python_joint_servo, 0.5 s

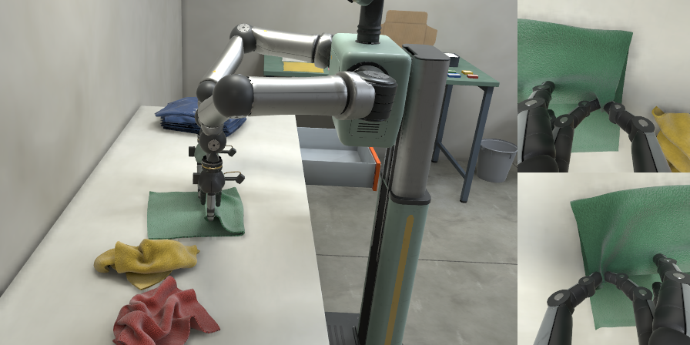R joints 97 19 -119 96 -62 3 67, 513 -94 853, 0 0 -100, -17 99 -1, 0, tips 0 -11 144, 23 78 145, 0 7 146, -23 82 144. L joints 96 26 -118 106 -64 -3 85, 476 119 856, 2 1 -100, -10 100 0, 0, tips 0 7 145, 23 -77 146, 0 -9 146, -23 -84 143. Torso joints 757. Base. Camera 339 1507 1625, 0 -91 -41, -100 -2 5
right.servo_j([1.686, 0.334, -2.085, 1.680, -1.089, 0.048, 1.163])
right.gripper.move(0.000)
right.move_thumb(0.000, -0.011, 0.144)
right.move_index(0.023, 0.078, 0.145)
right.move_middle(0.000, 0.007, 0.146)
right.move_ring(-0.023, 0.082, 0.144)
left.servo_j([1.675, 0.448, -2.055, 1.858, -1.125, -0.051, 1.480])
left.gripper.move(0.000)
left.move_thumb(0.000, 0.007, 0.145)
left.move_index(0.023, -0.077, 0.146)
left.move_middle(0.000, -0.009, 0.146)
left.move_ring(-0.023, -0.084, 0.143)
torso.move(0.757)
base.move(0.000, 0.000, 0.000)

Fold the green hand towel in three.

right.servo_j([1.677, 0.325, -2.087, 1.652, -1.087, 0.061, 1.146])
right.move_thumb(0.000, 0.014, 0.130)
right.move_middle(0.000, -0.030, 0.120)
left.servo_j([1.668, 0.445, -2.057, 1.834, -1.121, -0.040, 1.464])
left.move_thumb(0.000, -0.021, 0.128)
left.move_middle(0.000, 0.030, 0.120)
left.move_ring(-0.023, -0.089, 0.139)
